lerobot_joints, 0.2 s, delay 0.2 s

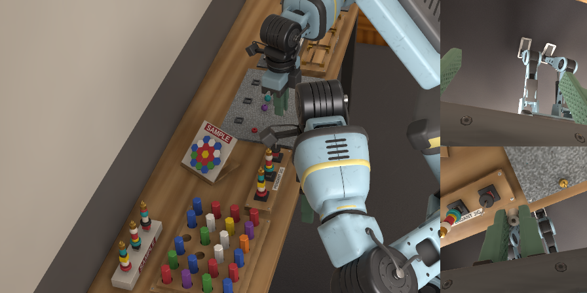R joints 135 27 -97 95 -77 88 -102, 517 -104 954, -1 0 -100, -19 -98 0, 13. L joints 149 65 -81 124 -59 111 -114, 355 293 1093, 0 0 -100, 0 -100 0, 110. Torso joints 360. Base. Camera 187 1230 2040, 26 -71 -66, -95 -30 -5
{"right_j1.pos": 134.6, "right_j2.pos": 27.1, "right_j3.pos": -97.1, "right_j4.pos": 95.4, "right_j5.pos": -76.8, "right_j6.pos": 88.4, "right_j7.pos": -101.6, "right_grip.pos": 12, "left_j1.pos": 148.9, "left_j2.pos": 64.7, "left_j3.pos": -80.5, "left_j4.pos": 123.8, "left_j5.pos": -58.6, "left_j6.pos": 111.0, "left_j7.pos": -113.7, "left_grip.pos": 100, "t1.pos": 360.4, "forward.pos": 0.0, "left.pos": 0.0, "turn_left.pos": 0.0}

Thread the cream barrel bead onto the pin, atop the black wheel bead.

{"right_j1.pos": 132.9, "right_j2.pos": 20.0, "right_j3.pos": -95.7, "right_j4.pos": 90.8, "right_j5.pos": -78.0, "right_j6.pos": 88.4, "right_j7.pos": -110.1, "right_grip.pos": 9, "left_j1.pos": 149.0, "left_j2.pos": 64.7, "left_j3.pos": -80.5, "left_j4.pos": 123.8, "left_j5.pos": -58.5, "left_j6.pos": 111.1, "left_j7.pos": -113.7, "left_grip.pos": 100, "t1.pos": 359.7, "forward.pos": -0.2, "left.pos": 0.1, "turn_left.pos": 0.0}
